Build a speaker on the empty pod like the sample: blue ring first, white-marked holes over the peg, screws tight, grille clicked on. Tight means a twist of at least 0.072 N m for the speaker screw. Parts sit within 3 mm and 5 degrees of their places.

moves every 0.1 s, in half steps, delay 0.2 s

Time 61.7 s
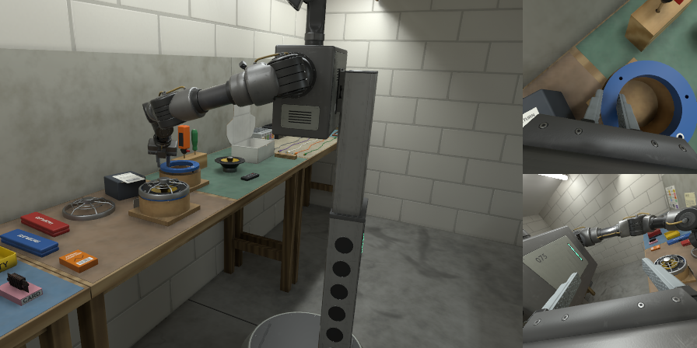C517 R487531632485507401407532516110e551559723 L402616632487587548599509511026e432544542

L502502499
hold
hold
R498480501506500500500 L500502500500500500524
R494460502514498497460 L500500500
R484448508522498497460 L500482500
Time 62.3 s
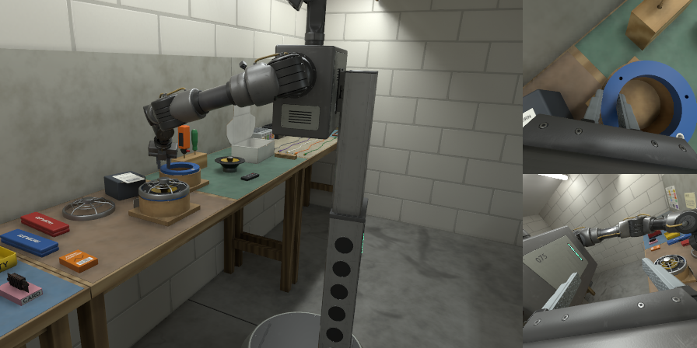C517 R488531632485507401407531516110e551559723 L402617632486586548599510510026e432546542

R471450514531498498460 L501458496501498497500
R462468524535498498460 L499428484500488500500
R456494532535500498464 L499412466501478502500
R459522535538500500500 L499412441498470505500
R464538538540500499500e475422507 L500422420496466506500
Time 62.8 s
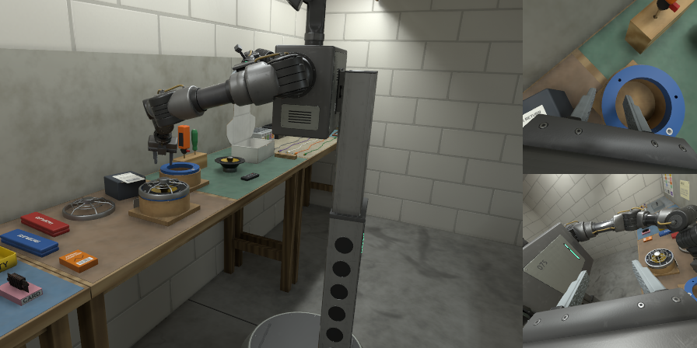C517 R482521635487529405407529522070e535542726 L402609631485586548599510514050e430542539

R471548538540500499500e489416510 L501438409493464504500
R472552537539500502500e494424506 L499450405492462501500e483450451
R477554537539500502500e490434501 L499460405493462498500e484428453
R479558539540500501500e489438498 L502466406492462494500e487412456
R482560540540500501500e488444496 L503474408495462491500e493418456
